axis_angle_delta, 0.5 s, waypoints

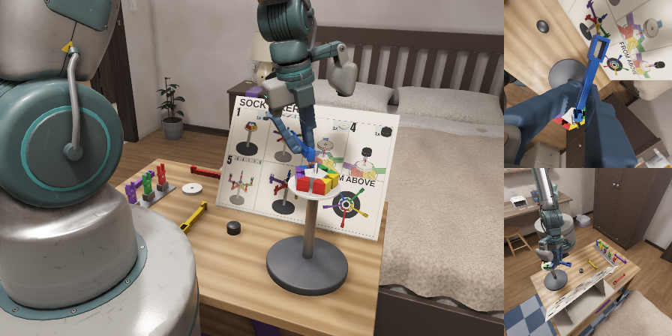R 478 -45 249, 19 -13 -97, 80 -55 23, 11. Camera -121 -410 543, 69 58 -44, 65 -76 1

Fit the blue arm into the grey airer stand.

position: -0.1 -0.2 -1.1; rotation: 0.07 -0.19 -0.98 0.2; gripper: 0.0
